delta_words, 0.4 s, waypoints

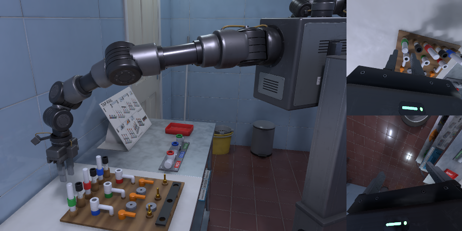R 593 231 1409, 0 100 0, -93 0 -37, 110. L -371 504 828, 0 100 0, 23 0 97, 34. Camera 682, 0 33 94, 100 1 0

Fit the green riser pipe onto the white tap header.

R right 0 tipaway 0 L right 2 down 77 away 3 tipaway 0
